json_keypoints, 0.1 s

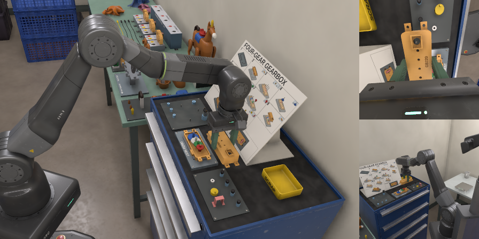R 615 292 105, 1 0 -100, -82 -57 0, 53. Base. Camera 658 -455 771, -20 76 -62, 95 29 6
{"arm": {"points": [613.9, 292.6, 225.3, 644.6, 313.1, 105.5, 585.0, 271.5, 105.1]}, "base": [0.0, 0.0, 0.000]}

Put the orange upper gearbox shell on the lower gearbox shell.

{"arm": {"points": [570.7, 316.6, 224.7, 597.1, 334.6, 104.8, 545.3, 298.4, 104.6]}, "base": [-0.1, -0.1, 0.000]}
